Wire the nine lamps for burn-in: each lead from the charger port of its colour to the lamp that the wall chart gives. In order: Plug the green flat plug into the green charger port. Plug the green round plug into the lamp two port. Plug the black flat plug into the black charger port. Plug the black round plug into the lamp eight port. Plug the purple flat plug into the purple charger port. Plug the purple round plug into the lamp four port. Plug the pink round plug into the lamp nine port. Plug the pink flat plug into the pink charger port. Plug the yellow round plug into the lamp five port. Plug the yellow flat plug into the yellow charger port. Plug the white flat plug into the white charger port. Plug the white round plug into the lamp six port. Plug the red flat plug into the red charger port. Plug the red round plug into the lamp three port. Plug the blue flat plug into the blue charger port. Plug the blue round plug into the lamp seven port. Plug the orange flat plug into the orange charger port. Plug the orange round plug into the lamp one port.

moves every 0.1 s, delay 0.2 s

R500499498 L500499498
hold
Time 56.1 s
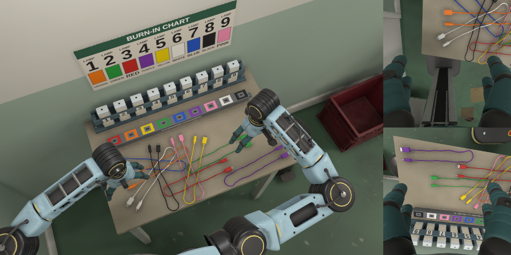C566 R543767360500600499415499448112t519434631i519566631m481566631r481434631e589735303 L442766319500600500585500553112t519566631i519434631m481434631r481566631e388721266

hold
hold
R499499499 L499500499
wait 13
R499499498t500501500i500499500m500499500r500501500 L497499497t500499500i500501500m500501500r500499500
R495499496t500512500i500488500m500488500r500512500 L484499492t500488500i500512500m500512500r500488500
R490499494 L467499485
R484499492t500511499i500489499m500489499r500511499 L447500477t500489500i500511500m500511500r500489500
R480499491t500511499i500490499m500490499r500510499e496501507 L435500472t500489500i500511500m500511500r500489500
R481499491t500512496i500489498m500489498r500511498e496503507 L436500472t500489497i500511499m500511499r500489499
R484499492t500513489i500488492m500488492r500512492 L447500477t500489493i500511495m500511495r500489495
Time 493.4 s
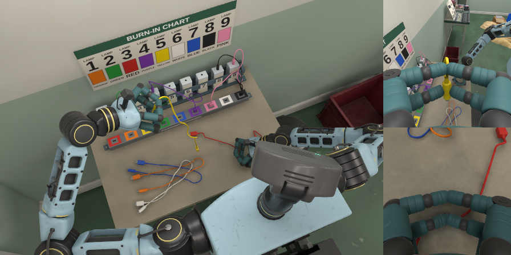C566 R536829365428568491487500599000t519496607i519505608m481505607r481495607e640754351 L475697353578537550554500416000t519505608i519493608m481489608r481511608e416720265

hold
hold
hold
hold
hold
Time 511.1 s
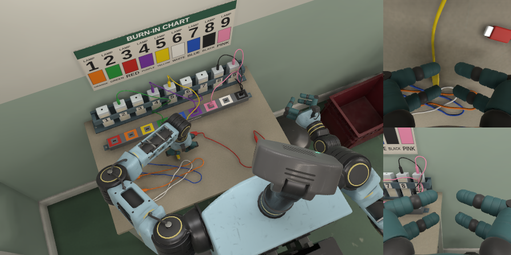C566 R589788409461509592592500539022t519481609i519519609m481519609r481481609e639762291 L482827371500600499594500535016t519516609i519484609m481484609r481516609e440748312

L497502498
L495500497
L492500496e495496497
L491501495e494496497
L490503495m500498501
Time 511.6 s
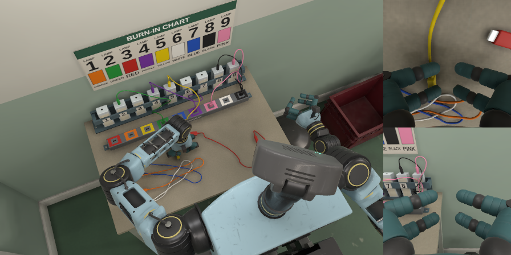C566 R589788409461509592592500539022t519481609i519519609m481519609r481481609e639762291 L482830371500600500593500536017t519517609i519484609m481485608r481516609e441749312

L490504495m500497502
L490504496m500496504
L492503496
L494501497m500499501
L496501497
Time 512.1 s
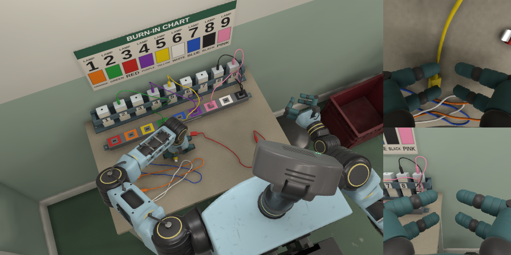C566 R589788409461509592592500539022t519481609i519519609m481519609r481481609e639762291 L478831370500600500593500536017t519517609i519484609m481484609r481516609e438748311

hold
hold
hold
L498500499500505500500
L497500498500510500500
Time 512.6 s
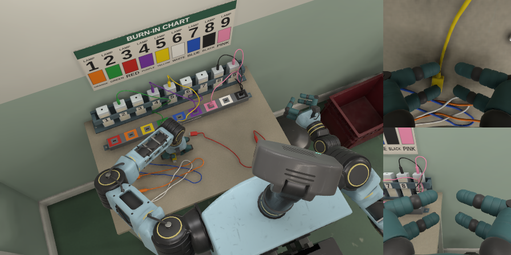C566 R589788409461509592592500539022t519481609i519519609m481519609r481481609e639762291 L477831369500600500593500536017t519517609i519484609m481484609r481516609e437748310

L495500498501513500500
L494500497501512500500
L493503497501508500500
L492505497500505500500
L494508497
